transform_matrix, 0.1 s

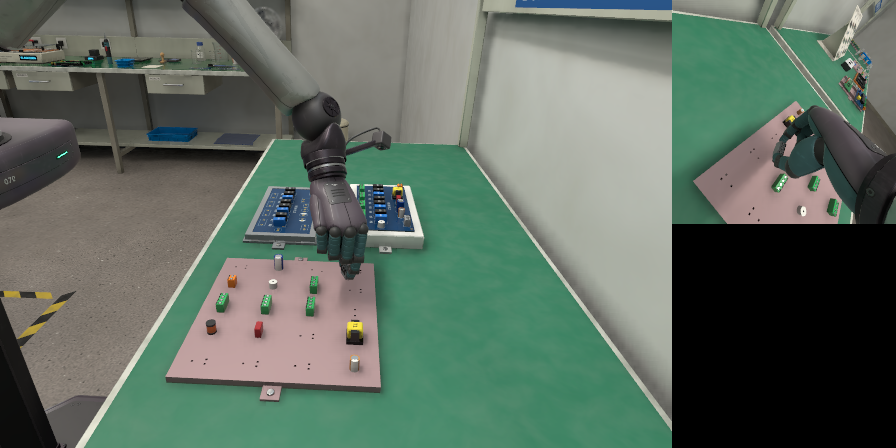R 638 -7 59, 1 0 -100, 37 -93 0, 9, tips 15 30 124, 15 63 125, 7 45 63, -10 42 56, -22 42 51. Base. Camera 646 -589 422, -4 89 -45, 100 6 2
matrix: 0.929 0.370 0.006 0.638 0.370 -0.929 0.000 -0.007 0.005 0.002 -1.000 0.059; gripper: 0.009; thumb: 0.015 0.030 0.124; index: 0.015 0.063 0.125; middle: 0.007 0.045 0.063; ring: -0.010 0.042 0.056; little: -0.022 0.042 0.051
base: 0.000 0.000 0.000

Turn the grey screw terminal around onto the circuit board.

matrix: 0.723 0.691 0.004 0.623 0.691 -0.723 0.001 0.027 0.004 0.003 -1.000 0.061; gripper: 0.000; thumb: 0.016 0.041 0.121; index: 0.017 0.053 0.122; middle: 0.007 0.045 0.062; ring: -0.011 0.042 0.056; little: -0.021 0.042 0.051
